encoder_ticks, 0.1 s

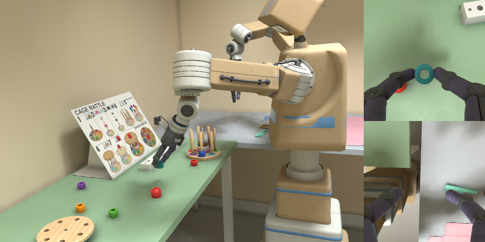R joints 146 46 -128 121 -75 32 -113, 331 -330 201, 0 0 -100, 0 -100 0, 60, tips 0 -39 146, 0 38 147. L joints 112 50 -117 126 -60 -25 -117, 448 281 96, 53 -7 -85, -13 -99 0, 23, tips 0 20 145, 0 -19 146. Torso joints 446. Base. Camera -51 1206 495, 39 -89 -24, -92 -39 -7
3707,2569,592,3428,1193,2407,767,60,0,-39,146,0,38,147,3326,2614,720,3481,1369,1760,721,23,0,20,145,0,-19,146,446,0,0,2048

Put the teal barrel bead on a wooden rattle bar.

3708,2570,592,3429,1193,2407,767,60,0,-39,146,0,38,147,3344,2482,758,3529,1307,1768,879,8,0,12,143,0,-8,142,446,0,0,2048
